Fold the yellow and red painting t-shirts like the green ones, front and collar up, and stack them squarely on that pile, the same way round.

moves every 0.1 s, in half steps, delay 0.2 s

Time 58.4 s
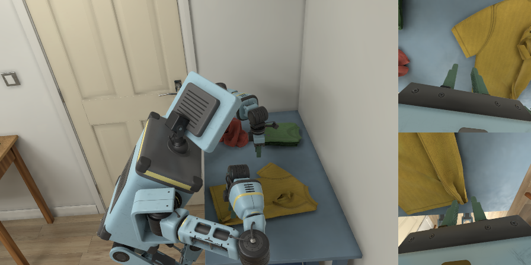C535 R502771488483599499517502402031e517727412 L542760568500600499500499400031e502711633

hold
R508504503500500500496
R514508503500500500489
R520512504
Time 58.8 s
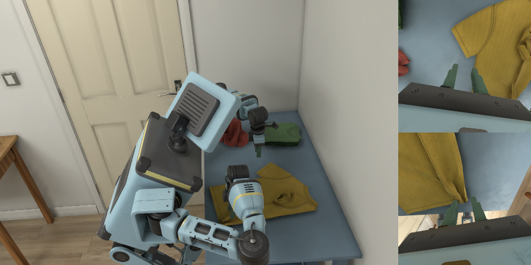C535 R502771488483598500517503401031e517727412 L542760568500600499499499400031e502711633

R524516505500500500492
R523520507
R521522506500500500495
R517524506
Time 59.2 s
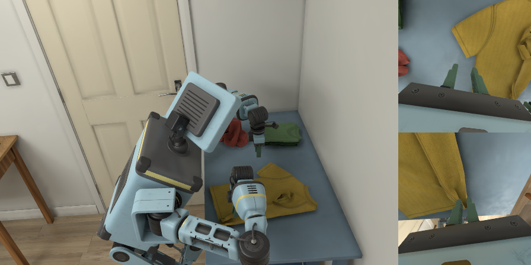C535 R507775489482598500517503401012e517729412 L542760568500600499499499400031e502711633

R512526505500500500495
R506528505
R500528502
R498526504
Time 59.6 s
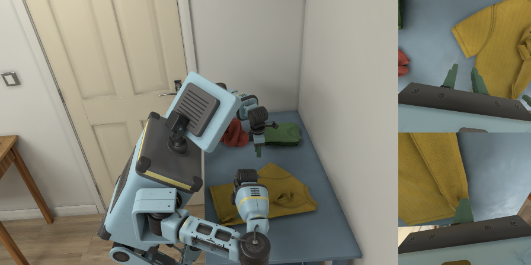C535 R510780490482598500517503401000e518732414 L542760568500600499499499400031e502711633

R493520505
R485510508
R479502512
R474500517
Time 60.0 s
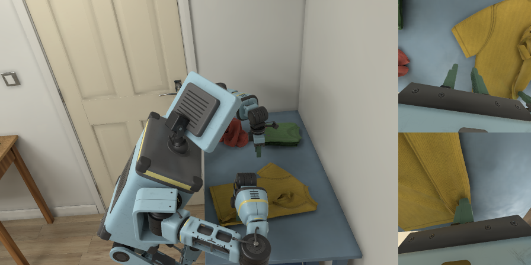C535 R509785491482598500517503401000e518736414 L542760568500600499499499400031e502711633

R470502519e510496521
R470502519
R474500517
R474500517
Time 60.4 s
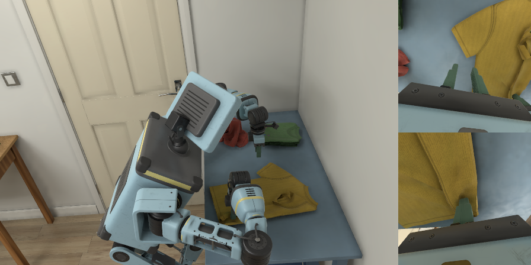C535 R503785495482598500517503401000e519736418 L542760568500600499499499400031e502711633

R474500517
R478500520
R480502522
R483502524
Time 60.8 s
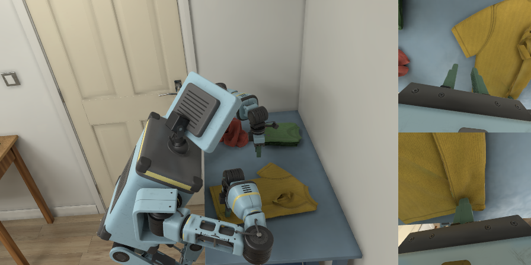C535 R497785499482598500517503401000e521736423 L542760568500600499500499400031e502711633

R485500527
R489500529
R493500529502500500510
R495498528502500500506
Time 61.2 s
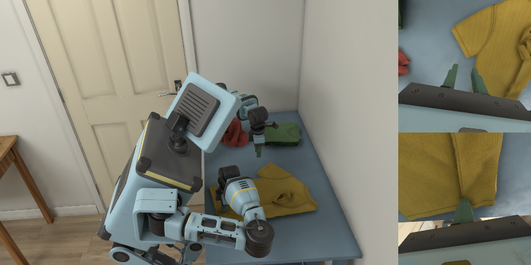C535 R493786504482598500517503401000e523737429 L542760568500600500499500400031e502711633

R499494524500500500508
R502488522
R504482521500500500504
R506476517
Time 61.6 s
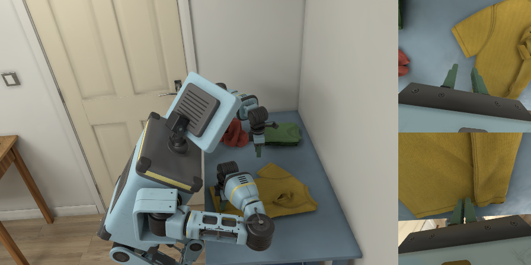C535 R493784511482598500517503401006e525737437 L542760568500600500499500400031e502711633

R506474515
R507478511
R505484507
R504490504
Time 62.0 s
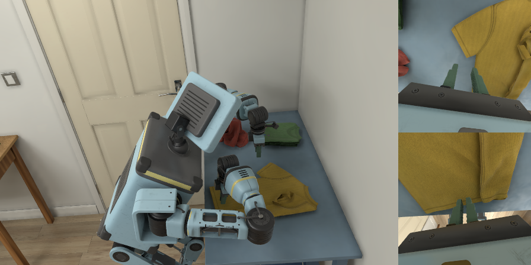C535 R494780514482598500517503401009e525734440 L542760568500600499499499400031e502711633

hold
hold
hold
L503500486500504500500e509490487
L509502471500508500500
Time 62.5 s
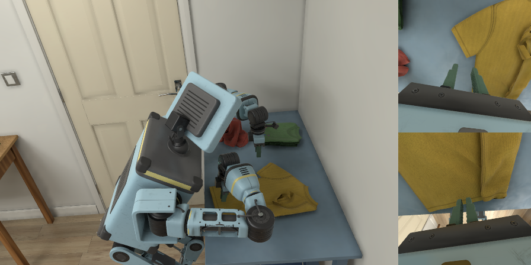C535 R495778514482598500517503401009e526733441 L542760568500600499499499400031e502711633

L517504454500514500500
L522506444500518500503
L525508436500522500500
L525510432500524500500
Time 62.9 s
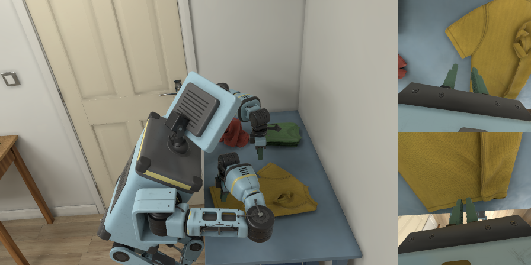C535 R495778514482598500517503401009e526733441 L544760562500600500493500400031e506710629

L525514434500522500500
L525516434500522500500e532498441
L525518436500522498500
L527518437500524498503
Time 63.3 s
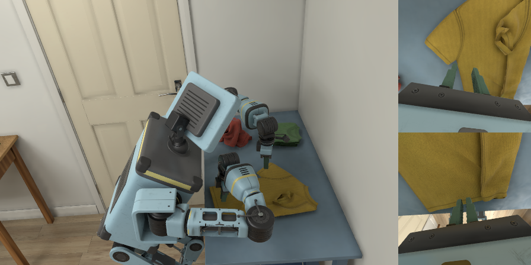C535 R495778514482598500517503401009e526733441 L551763546499600500474500403034e517710612

L527520439498524500500
L527520439498522500500
L525520440500522500500
L527522440500524498500
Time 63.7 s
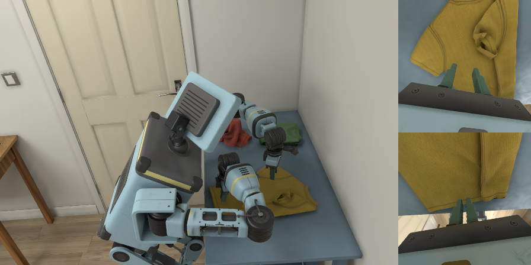C535 R495778514482598500517503401009e526733441 L556766534499600500459500409037e522712602

L527526440500526498500
L526530444498526500503e511512439
L524532448498526500500e508516441
L521532454500522498500e506520444
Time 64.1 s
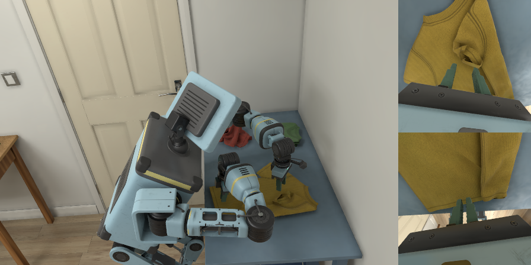C535 R495778514482598500517503401009e526733441 L563772519499600500441500419037e526717584

L518526464500518498500
R500500500 L513518475498512498500
L505510487498506500500
L502502496500502500500
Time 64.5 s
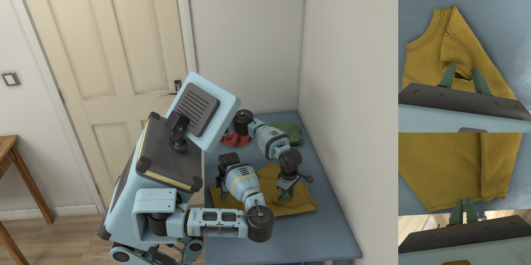C535 R495778514482598500517503401009e526733441 L567778510499600501430500429040e527720576

hold
hold
L500508502
L500516502
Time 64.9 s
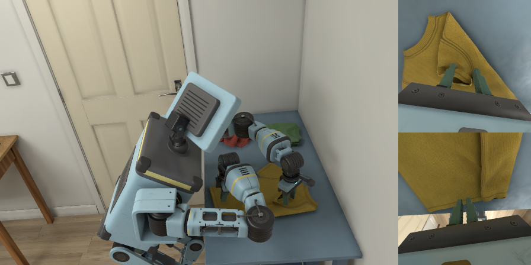C535 R495778514482598500517503401009e526733441 L568779509500600500428500431040e527721574

L500522502
L500524504
L499516508
L499506514
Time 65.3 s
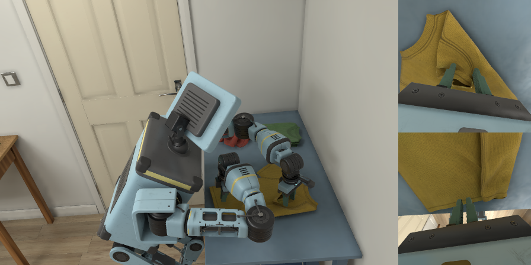C535 R495778514482598500517503401009e526733441 L568782509500600500428500431040e527723574

L497502524
L495500530
L492500535
L492500537500500498497
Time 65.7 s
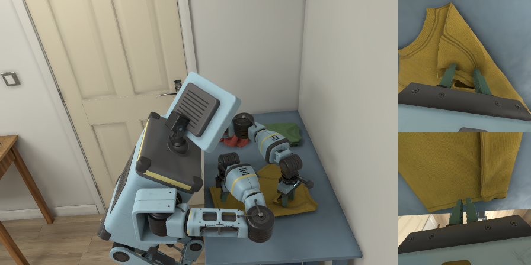C535 R495778514482598500517503401009e526733441 L567785512500600500428500431040e527724577

L492500537e496492540
L492500535e497490532
L494502534
L495502532
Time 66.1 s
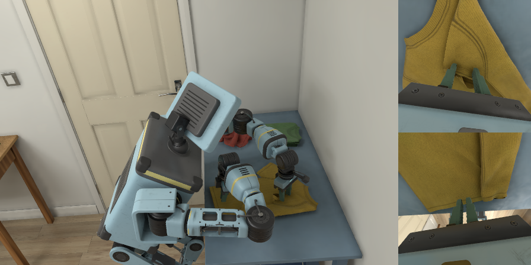C535 R495778514482598500517503401009e526733441 L565784521501600500428501431037e526723588

L493502531
L493502531500500502503
L493502531
L493502531
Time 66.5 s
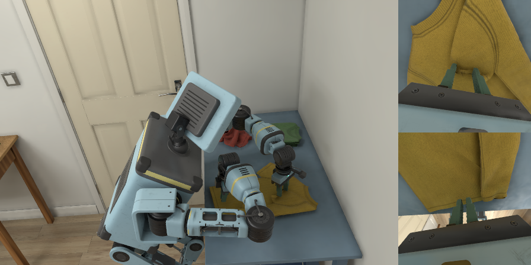C535 R495778514482598500517503401009e526733441 L564785527501600500428501431037e525723593

L495502530500500500497
L495500528500498500500
L495496528500494500500
L497492528500488500500
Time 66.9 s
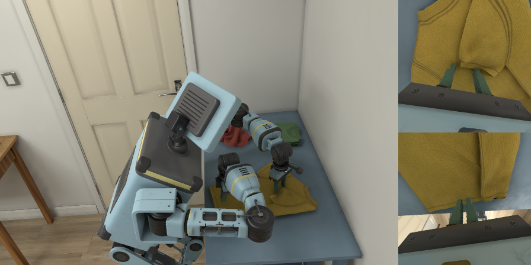C535 R495778514482598500517503401009e526733441 L563785534500600500428500431038e524723600

L497486526500486500500e492484521
L497480524500486500500
L498476522500486500500
L498478520502488500500
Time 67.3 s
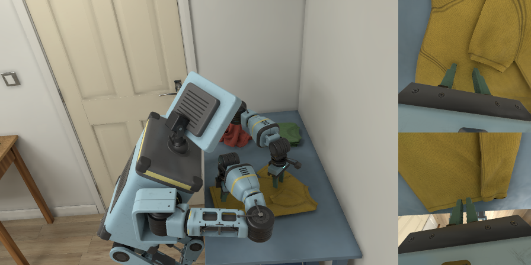C535 R495778514482598500517503401009e526733441 L562784540500600500434500425037e522722606

L498482516502490500500
L499486510500492500500
L499492506
hold
